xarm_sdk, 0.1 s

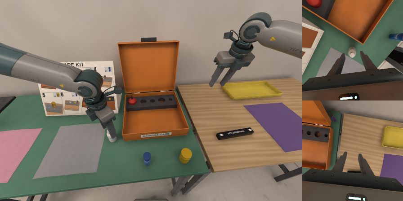R 628 -328 209, 20 2 -98, 10 -99 0, 47. L 440 191 83, 0 0 -100, -70 -72 0, 61. Base. Head 0 44. Camera 138 -1 561, 72 0 -69, 0 -100 0
right.set_servo_cartesian([627.6, -327.5, 209.0, 179.9, -11.4, 5.8])
right.set_gripper_position(310)
left.set_servo_cartesian([440.0, 190.6, 83.3, -180.0, 0.2, -44.1])
left.set_gripper_position(407)
base.move(0.0, 0.0, 0.0)
head.move(0.0, 43.6)

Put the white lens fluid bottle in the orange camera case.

right.set_servo_cartesian([627.6, -327.6, 209.0, 179.9, -11.4, 5.8])
left.set_servo_cartesian([438.9, 190.8, 52.0, -179.9, 0.1, -44.1])
base.move(0.1, 0.0, 0.0)
head.move(-0.2, 43.4)
